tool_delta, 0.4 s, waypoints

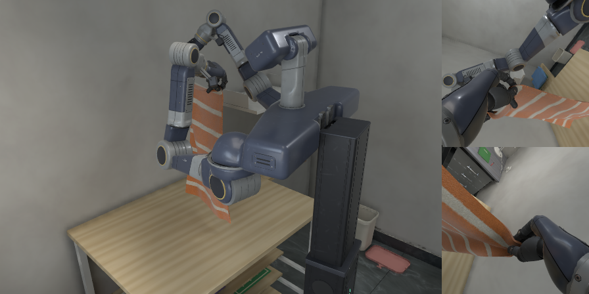R -148 307 1490, -16 94 31, -89 0 -46, 0, tips 17 38 125, 21 50 126, 5 48 126, -12 47 122, -28 49 109. L -37 318 1222, -13 84 53, -77 25 -59, 0, tips 20 -68 115, 20 -78 125, 5 -37 119, -13 -58 121, -28 -60 110. Base. Camera 1735, -1 39 92, 100 3 0

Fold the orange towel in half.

R500502500500500500501t505542475i497475487m500489493l501500500 L500500500500500500500t500487490i500517497m500500500r500500500l500500500 B500500500
